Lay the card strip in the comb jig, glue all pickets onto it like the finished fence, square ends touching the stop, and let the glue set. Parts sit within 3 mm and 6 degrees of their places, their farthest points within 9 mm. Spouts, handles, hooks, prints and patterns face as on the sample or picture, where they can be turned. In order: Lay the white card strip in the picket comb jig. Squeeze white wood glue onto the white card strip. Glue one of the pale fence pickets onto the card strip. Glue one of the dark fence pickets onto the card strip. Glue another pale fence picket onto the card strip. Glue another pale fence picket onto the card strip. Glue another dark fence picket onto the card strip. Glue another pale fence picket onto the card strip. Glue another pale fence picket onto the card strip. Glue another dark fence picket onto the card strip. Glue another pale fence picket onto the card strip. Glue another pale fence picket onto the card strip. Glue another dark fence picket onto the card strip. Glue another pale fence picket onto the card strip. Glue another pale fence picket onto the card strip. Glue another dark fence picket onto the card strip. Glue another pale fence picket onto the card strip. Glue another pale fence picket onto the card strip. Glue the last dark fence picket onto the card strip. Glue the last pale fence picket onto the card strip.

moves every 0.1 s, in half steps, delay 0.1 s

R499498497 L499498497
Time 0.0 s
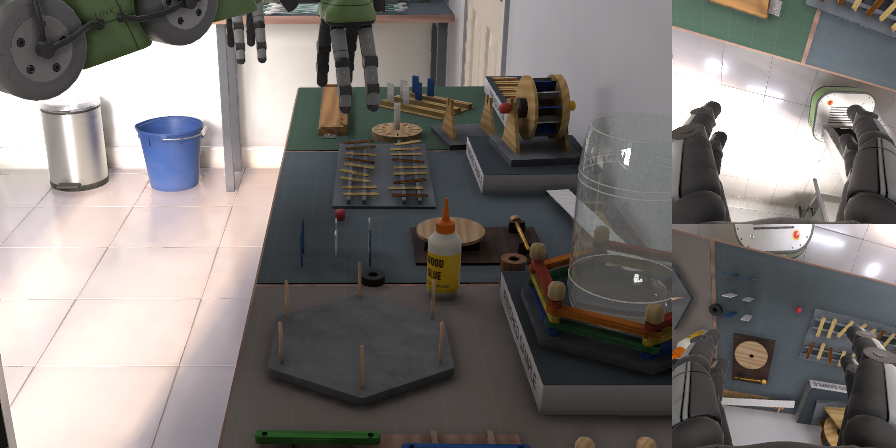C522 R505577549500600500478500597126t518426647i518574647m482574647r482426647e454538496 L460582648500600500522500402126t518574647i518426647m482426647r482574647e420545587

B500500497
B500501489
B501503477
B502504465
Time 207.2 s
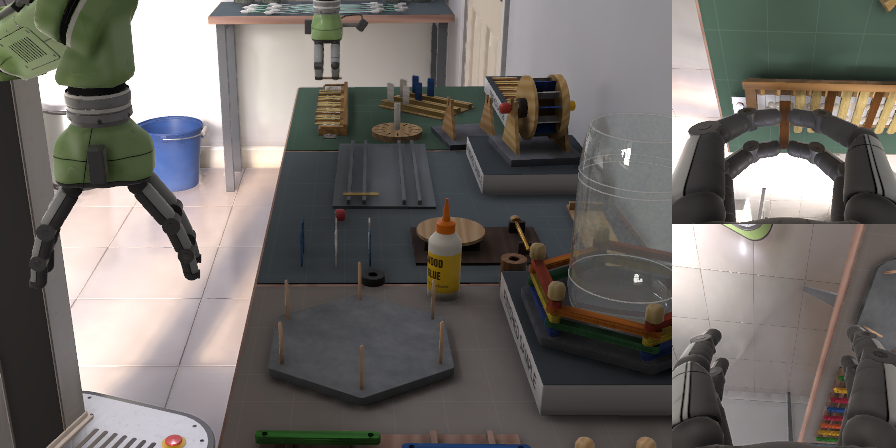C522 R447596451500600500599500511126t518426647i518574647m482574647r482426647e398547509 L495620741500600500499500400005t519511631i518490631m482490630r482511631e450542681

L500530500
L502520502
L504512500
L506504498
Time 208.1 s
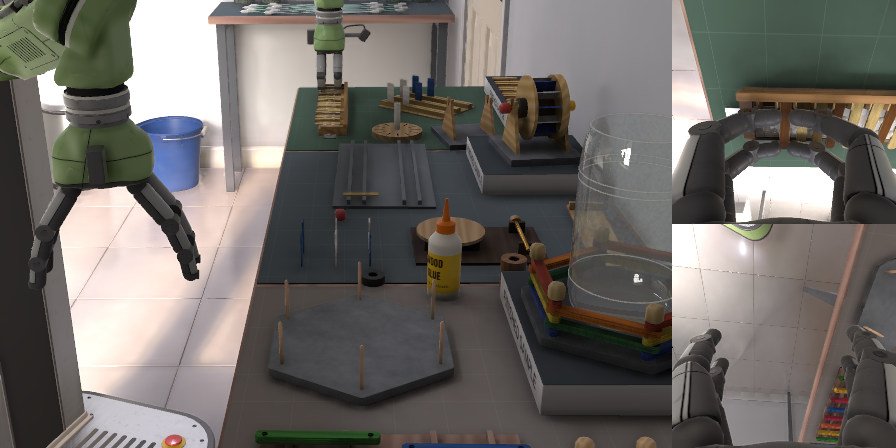C522 R447597451500600500599500511126t518426647i518574647m482574647r482426647e398547509 L496625741500600500499500400005t519511631i518490630m482490630r482511631e451543682

Lt500501500i500499500m500499500r500501500
Lt500502500i500498500m500498500r500502500
Lt500503500i500497500m500497500r500503500
hold
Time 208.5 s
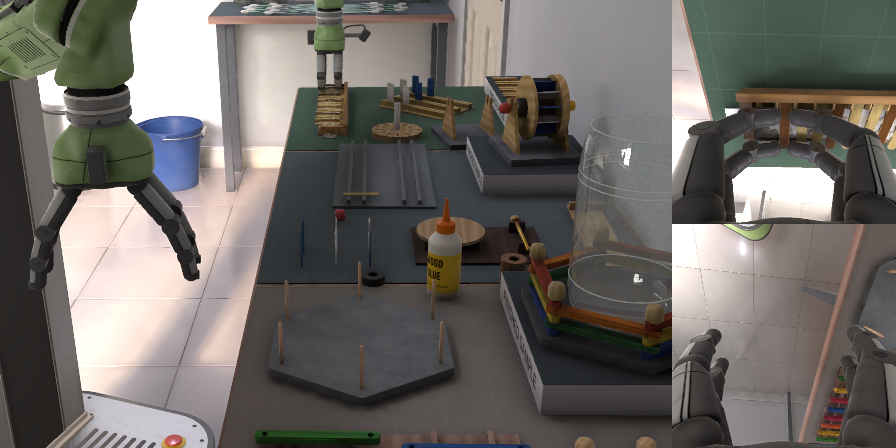C522 R447597451500600500599500511126t518426647i518574647m482574647r482426647e398547509 L496625741500600500499500400007t519512630i518489630m482489630r482512630e452543682

Lt500504501r500504501
hold
L500496496t500504502
L500486496r500503502
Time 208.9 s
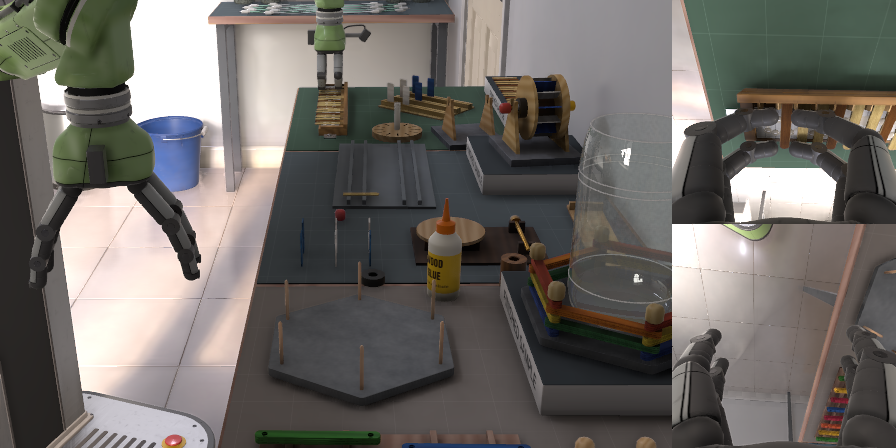C522 R447597451500600500599500511126t518426647i518574647m482574647r482426647e398547509 L496625741500600500499500400012t519514630i518487630m482487630r482514630e452542682

L499474482500502500500r500502501e491516479
L501462458r500499500e483530457
L501464428500510500500t500498500i500499500m500499500
L504468406500522500500t500498499
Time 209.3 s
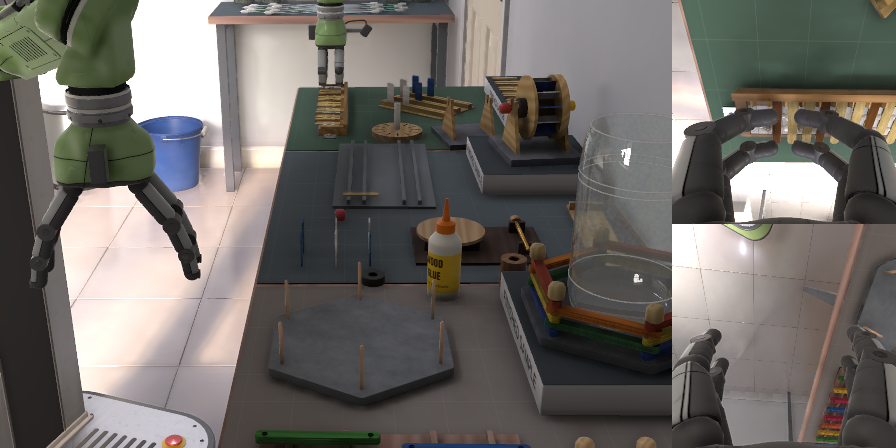C522 R447597451500600500599500511126t518426647i518574647m482574647r482426647e398547509 L497621738500600500498500400014t519517631i518487630m482487630r482516631e450546678

L505480393500536500500
L509484389500550500500
L509488389498562502500
L507492389498570502500
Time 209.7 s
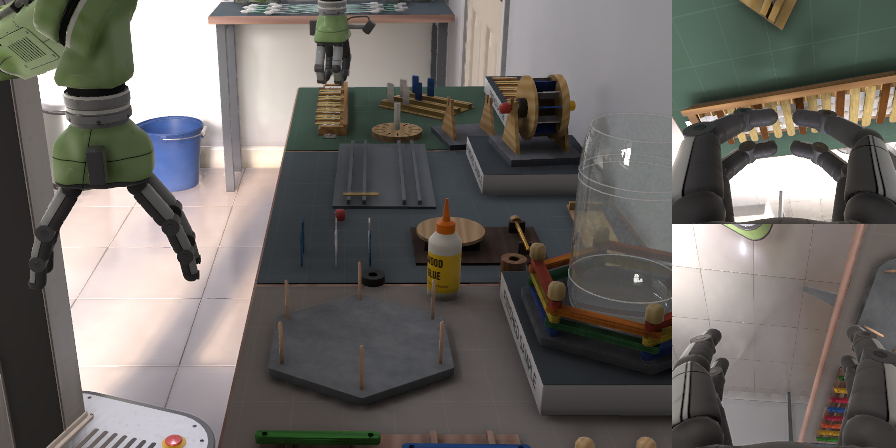C522 R447597451500600500599500511126t518426647i518574647m482574647r482426647e398547510 L499616714501600501469501405013t519515631i518486630m482486630r482515631e443552658

L507494389498574500500r500500499
L507494387498574500500
L507494387498574502500
L507498389498574502500
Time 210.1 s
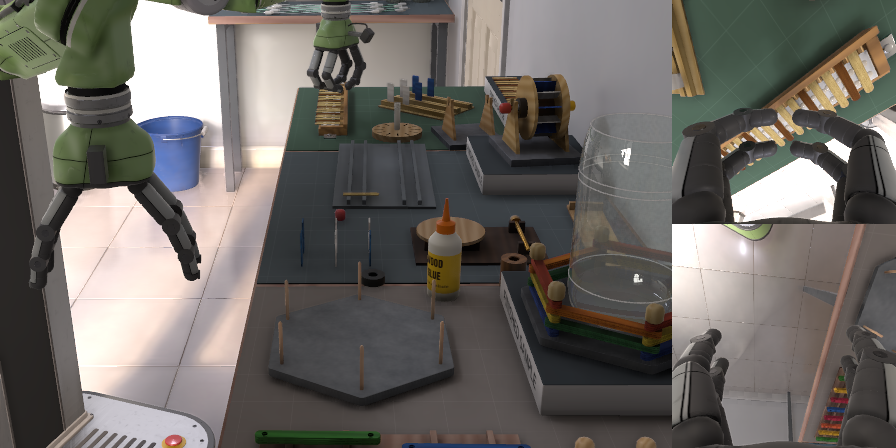C522 R447597451500600500599500511126t518426647i518574647m482574647r482426647e398547510 L501614692501600501426501432013t519515630i518486630m482486630r482515630e437556645

L507498389498574500500
L509498389498574500500
L509498389498576500500
L507498389498576502500
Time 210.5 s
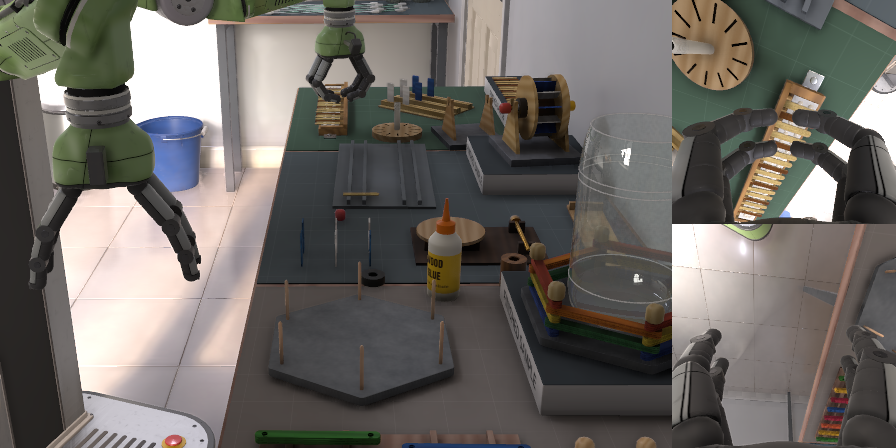C522 R447597451500600500599500511126t518426647i518574647m482574647r482426647e398547510 L503614669500600501402501479013t519515630i518486630m482486630r482515630e432558637

L507500387498574502500
L507500389498574500500
L509498389498574500500
L509498391498574500500
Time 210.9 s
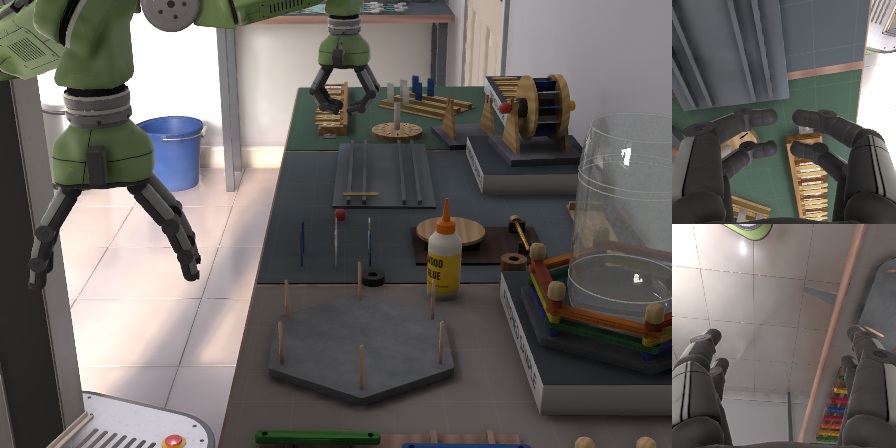C522 R447597451500600500599500511126t518426647i518574647m482574647r482426647e398547510 L505614646500600501405500531013t519515630i518486630m482486630r482515630e429559631

L507500391498574500500
L507500391498572500500
L507500391498572500500
L509502391498572500500
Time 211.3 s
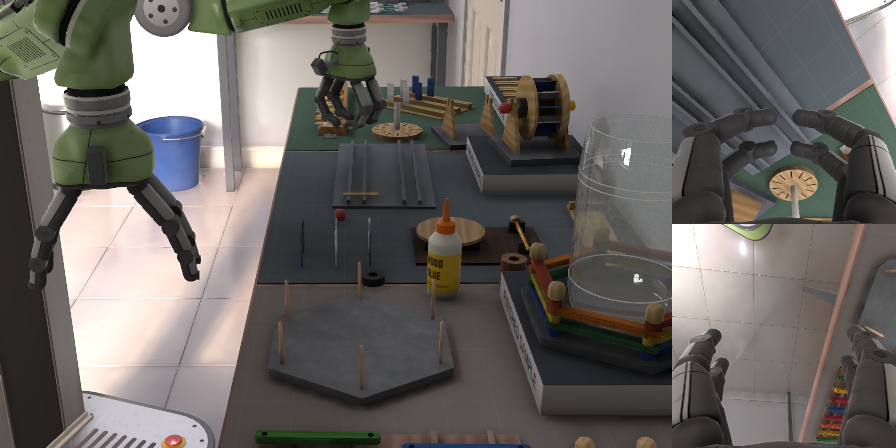C522 R447597451500600500599500511126t518426647i518574647m482574647r482426647e398547510 L507614623500600501434500575013t519515630i518486630m482486630r482515630e430560626

L509504391498572500500
L509504391498568500500
L507508393498560500500
L507512393498550500500
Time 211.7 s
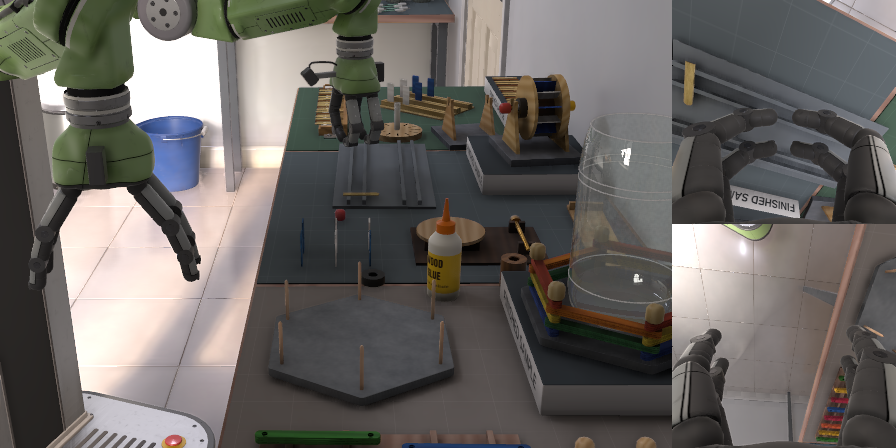C522 R447597451500600500599500511126t518426647i518574647m482574647r482426647e398547510 L509615600500600501478499598013t519515630i518486630m482486630r482515630e436560620

L508518397498534500500
L508526403498520500500
L505532426
L501536456
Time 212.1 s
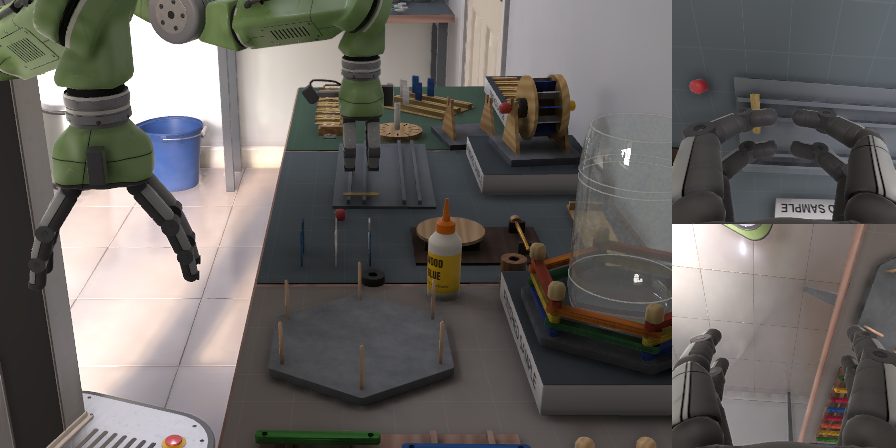C522 R447597451500600500599500511126t518426647i518574647m482574647r482426647e398547510 L511620579499600501501499600013t519515630i518486630m482486630r482515630e442560612

L501532482498500498500
L500524496
L498514502
hold
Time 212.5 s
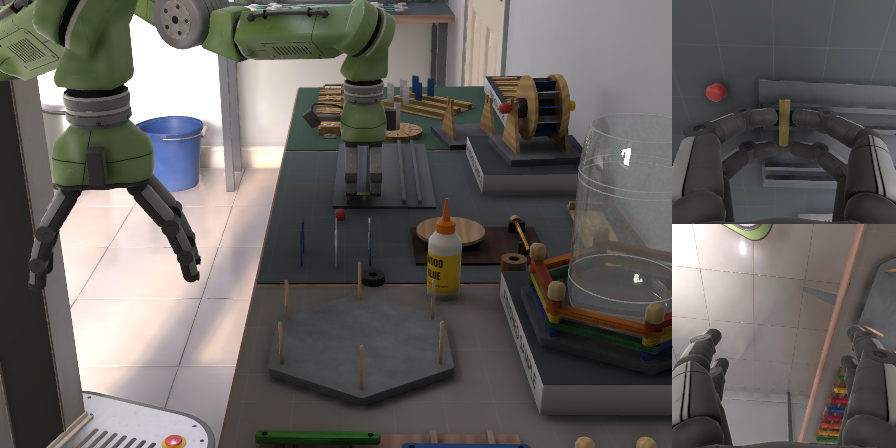C522 R447597451500600500599500511126t518426647i518574647m482574647r482426647e398547510 L511626575500600500501500600013t519515630i518486630m482486630r482515630e443562611

hold
hold
Lt500495500i500505500m500505500r500495500
hold
Lt500496500i500505500m500505500r500495500
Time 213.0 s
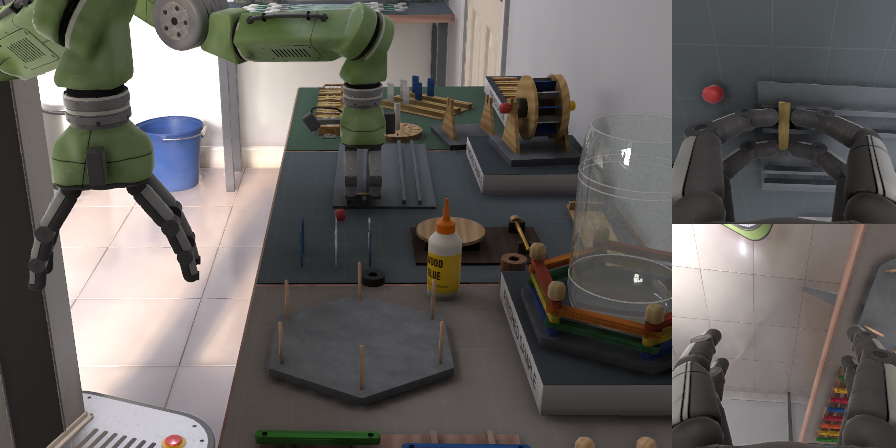C522 R447597451500600500599500511126t518426647i518574647m482574647r482426647e398547510 L511626575500600500501500600006t519511630i518489631m482489631r482511630e443562611

Lt500496500i500505500m500505500r500495500
Lt500500498i500503498m500502498r500498498
Lt500498497i500506496m500505496r500495496
L500496504
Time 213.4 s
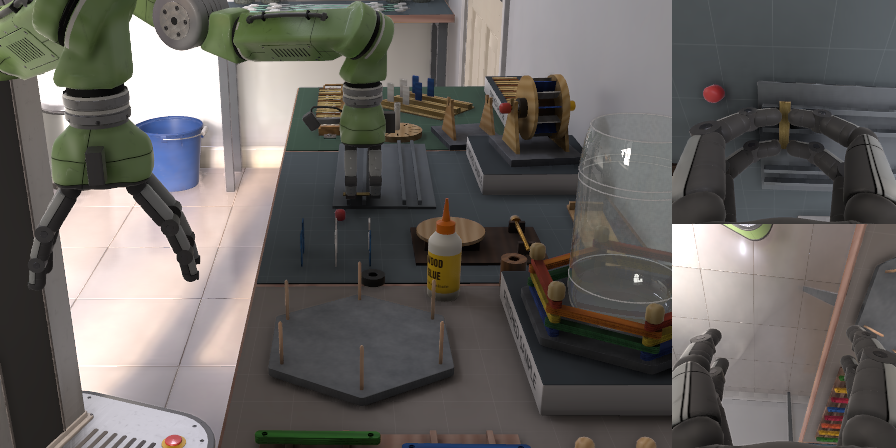C522 R447597451500600500599500511126t518426647i518574647m482574647r482426647e398547510 L511626575500600500501500600005t519511631i518490631m482490631r482511631e443562611

L500482504i500505497
L497470518
L493462545500496500500
L490462573500488500500
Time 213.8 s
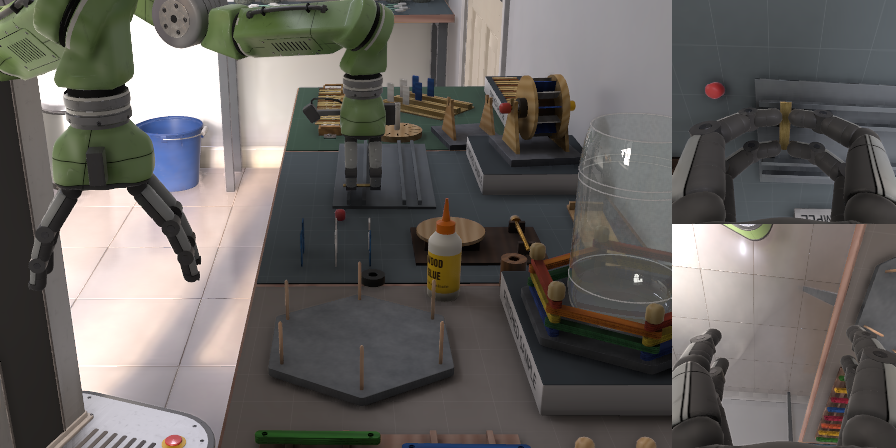C522 R447597451500600500599500511126t518426647i518574647m482574647r482426647e398547510 L511621579500600500500500600005t519511630i518490631m482490631r482511630e441561613

L490470595500478500500
L489478609500466502500
L489484613502450502500
L489488613502438500500e474502532
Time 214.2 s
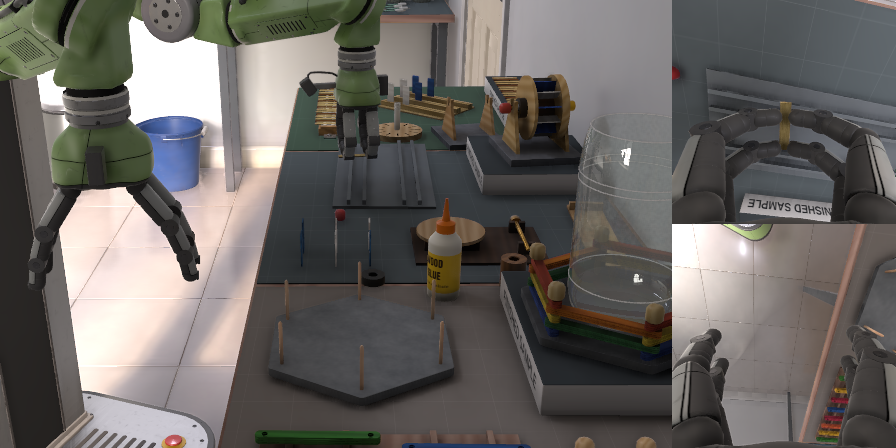C522 R447597451500600500599500511126t518426647i518574647m482574647r482426647e398547510 L509616600500600499476501597005t519511630i518490631m482490631r482511630e435560621

L489492613502432500500
L489494613500428500500
L487496613500428502500
L487498613502428502500
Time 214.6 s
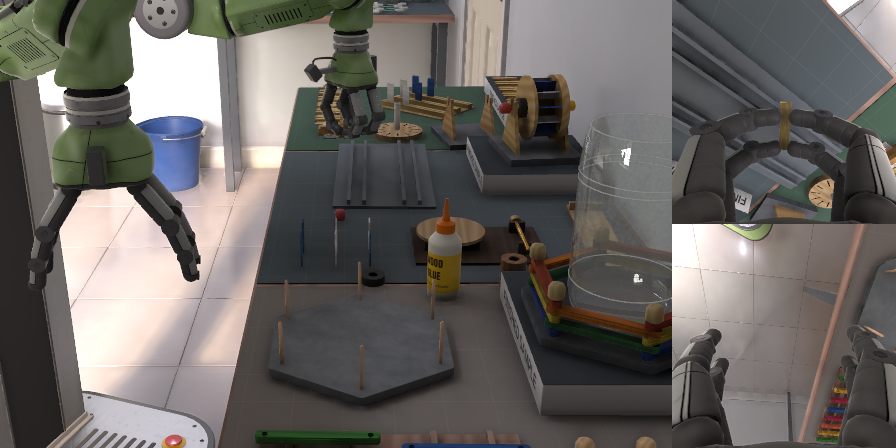C522 R447597451500600500599500511126t518426647i518574647m482574647r482426647e398547510 L507615623500600499432501574005t519511630i518490631m482490631r482511630e430560627

L489498613502428500500
L489498613502426500500
L489498613502426500500
L487498613502428500500
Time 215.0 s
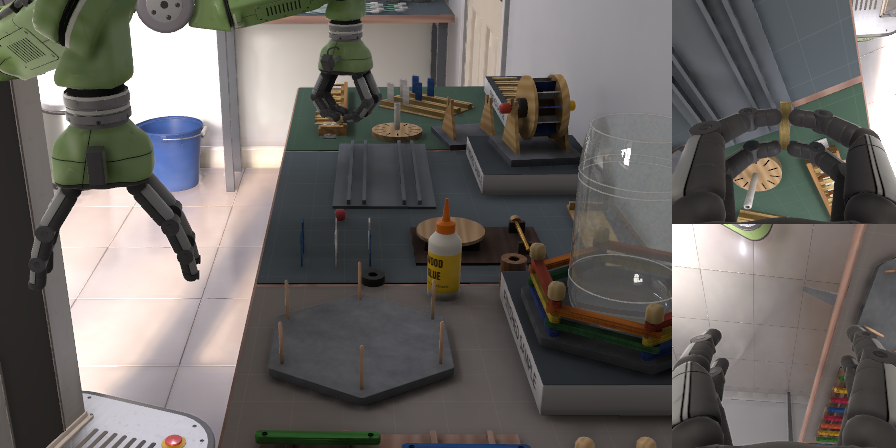C522 R447597451500600500599500511126t518426647i518574647m482574647r482426647e398547510 L504614646500600499404500529005t519511630i518490631m482490631r482511630e429558632

L487498611502428500500
L489498611500428500500
L489498613500428500500
L489500613502428500500
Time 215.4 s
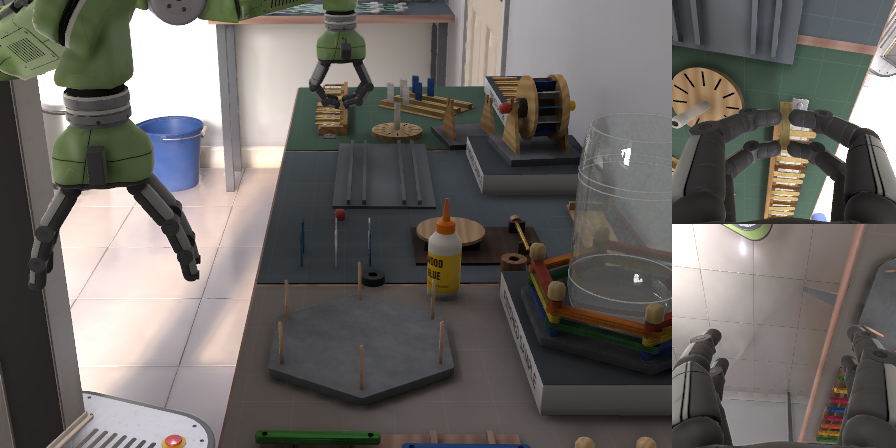C522 R447597451500600500599500511126t518426647i518574647m482574647r482426647e398547509 L502614670500600499403500478005t519511630i518490631m482490631r482511630e432556638

L487500611502428500500
L489498611502428500500e527492546
L489498613502426500500e529490552
L489500613502426500500e530486556
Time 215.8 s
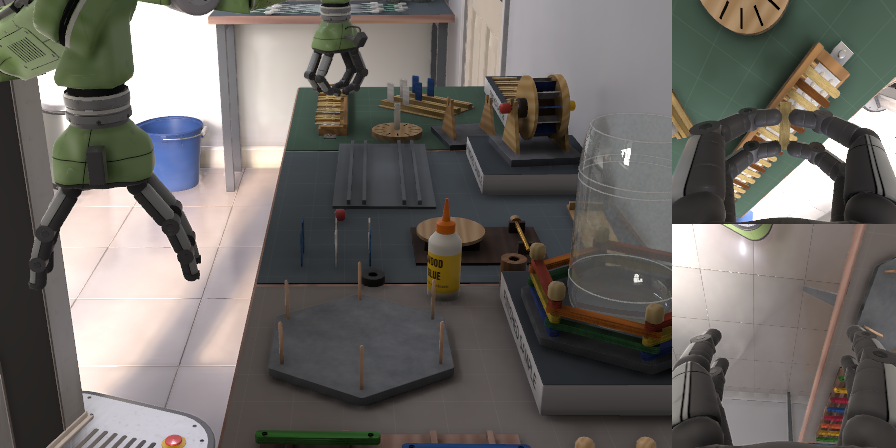C522 R447597451500600500599500511126t518426647i518574647m482574647r482426647e398548509 L500614693500600499427499432005t519511630i518490631m482490631r482511630e438554648

Re502498500 L489498611502428500500e530484560
L489500611502430500500
L489500611502432500500
L489502611502440500500
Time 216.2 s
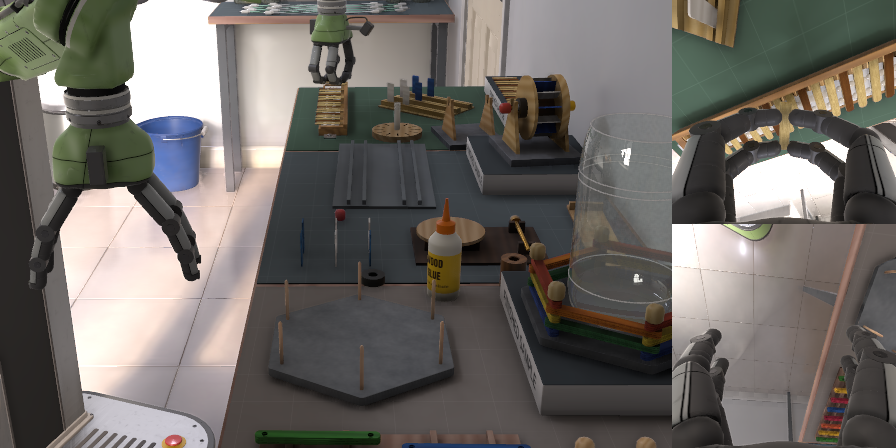C522 R447597451500600500599500511126t518426647i518574647m482574647r482426647e398548509 L497615716500600499470499405005t519511630i518490631m482490631r482511630e444549662

L489504611502450500500
L491506607504464500500
L492508599504478500500
L493512577502490500500
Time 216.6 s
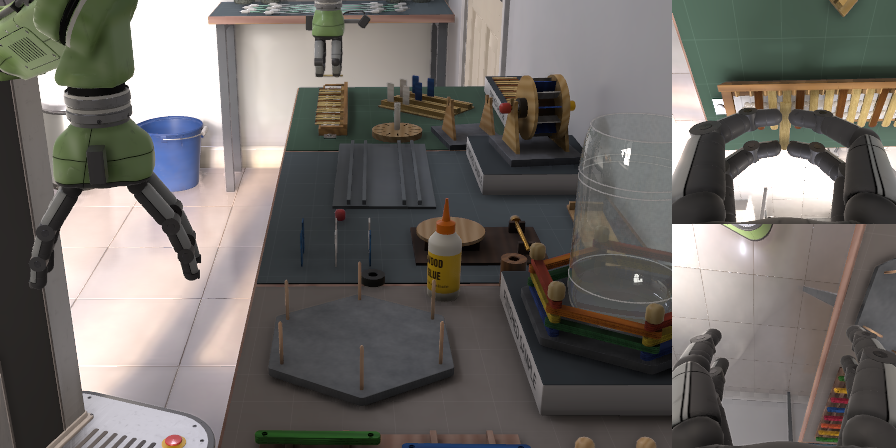C522 R447597451500600500599500511126t518426647i518574647m482574647r482426647e398548509 L495617738499600499498499400005t519511630i518490631m482490631r482511630e449542678

L495514550
L499510524
L500504508
hold
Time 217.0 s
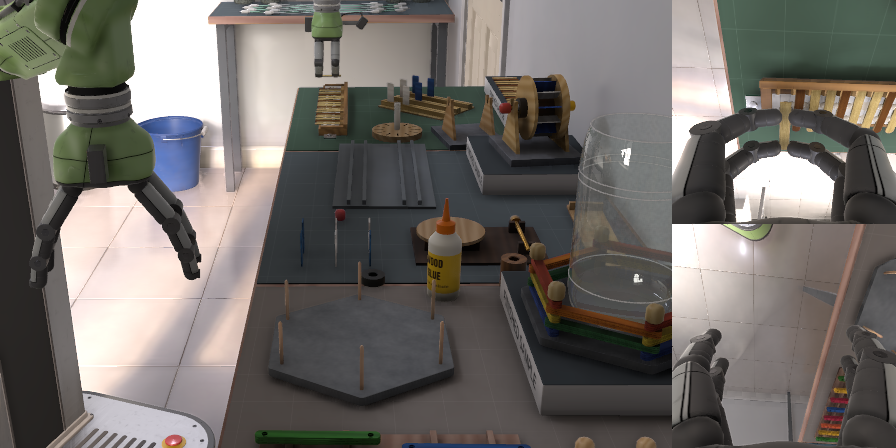C522 R447597451500600500599500511126t518426647i518574647m482574647r482426647e398548509 L495619746499600499500499400005t519511630i518490631m482490630r482511630e451540685

hold
hold
hold
hold
L498498496
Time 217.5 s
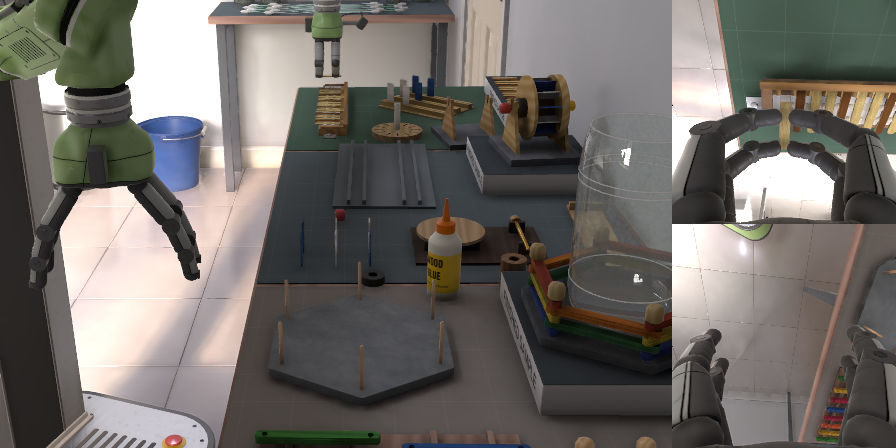C522 R447597451500600500599500511126t518426647i518574647m482574647r482426647e398548509 L495619746500600500499500400005t519511630i518490631m482490630r482511630e451540684

hold
hold
hold
L498498498
L500500498e502490500
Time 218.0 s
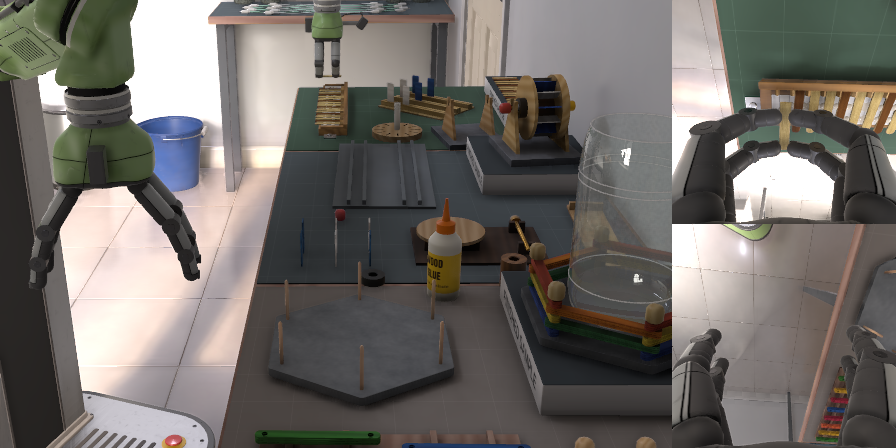C522 R447597451500600500599500511126t518426647i518574647m482574647r482426647e398548509 L495619745500600500499500400005t519511630i518490631m482490630r482511630e451540684

L502512498500498500500
L502526500500496500500
L502528500t500498499r500494497
L502520500
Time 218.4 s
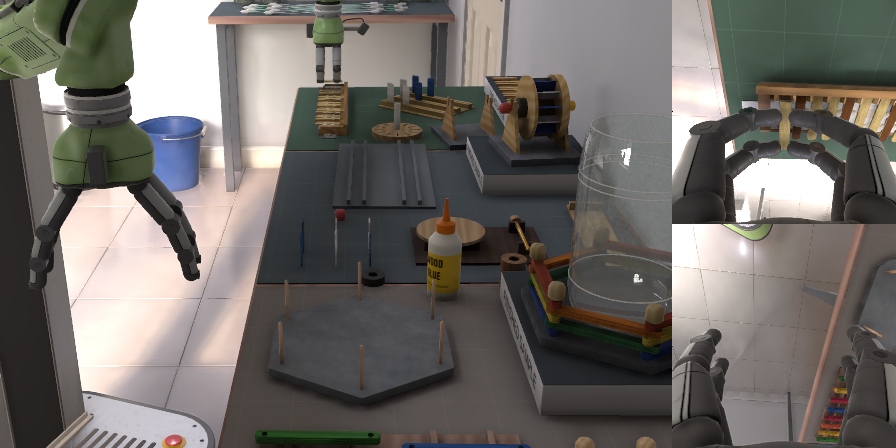C522 R447597451500600500599500511126t518426647i518574647m482574647r482426647e398547509 L496624745499600499501499400005t519511630i518490631m482490630r482511630e452540686

L504510498
L506504498
hold
hold
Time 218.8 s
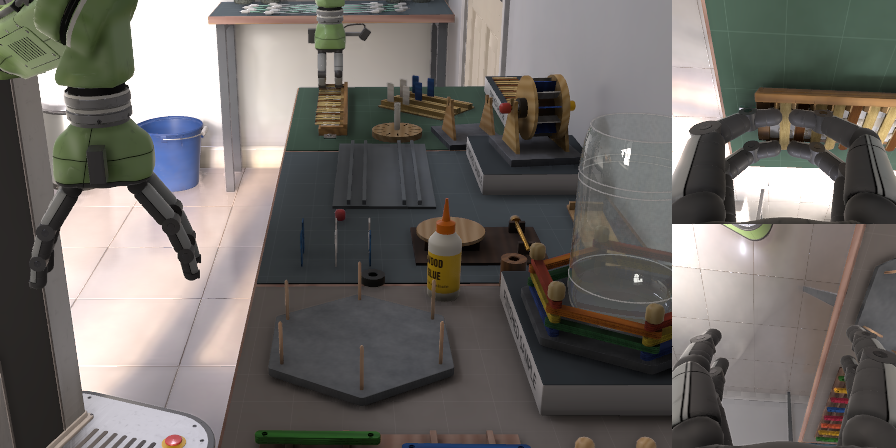C522 R447597451500600500599500511126t518426647i518574647m482574647r482426647e398547510 L496625745499600500501500400005t518512630i518490631m482490630r482511631e453540686

hold
Li500504498m500504498r500495498
Lt500499500i500501499m500501499r500498499
Lt500501500i500499500m500499500r500501500
Lt500502500m500498500r500502500
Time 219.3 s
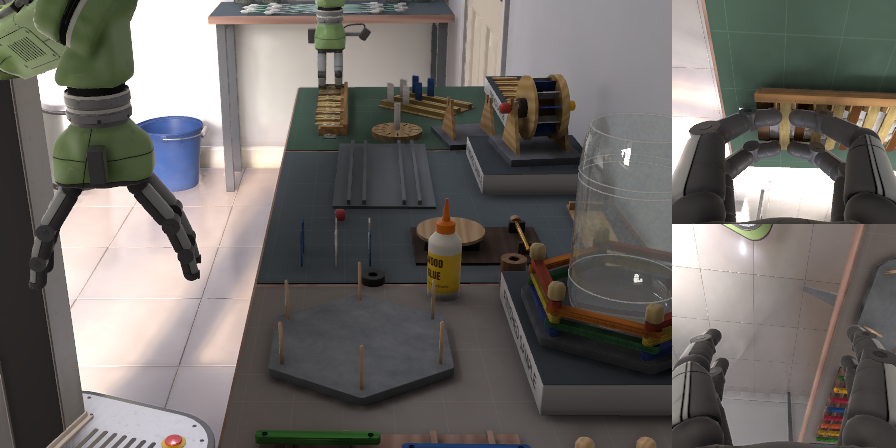C522 R447597451500600500599500511126t518426647i518574647m482574647r482426647e398547509 L496625745500600500501500400006t518511630i518490630m482490630r482511631e453540686

Lt500503500i500498500m500498500r500503500
Li500497500m500497500
L502498498t500502500m500498500r500502500
Lt500502501i500497501
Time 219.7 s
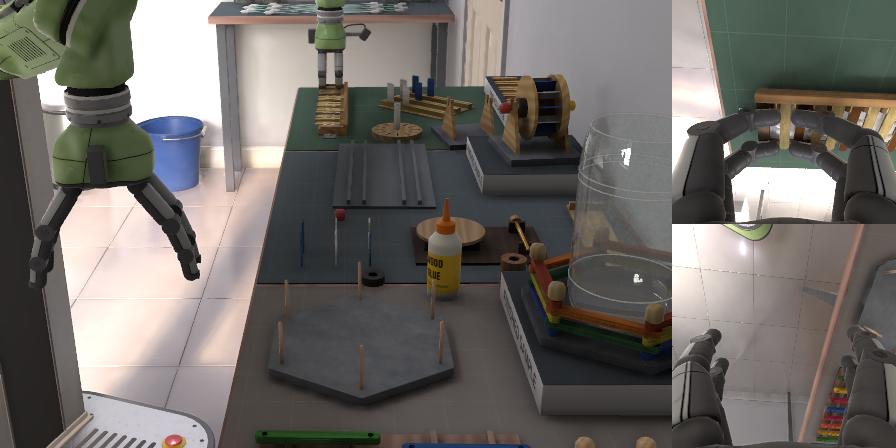C522 R447597451500600500599500511126t518426647i518574647m482574647r482426647e398547509 L497625745499600500501500400010t518514630i518488630m482487630r482514630e453540686

Lr500502501
L502488500
L502480500i500498501e498504494
L500474498r500499500e495508490
L498474496t500499499m500499500e496506492
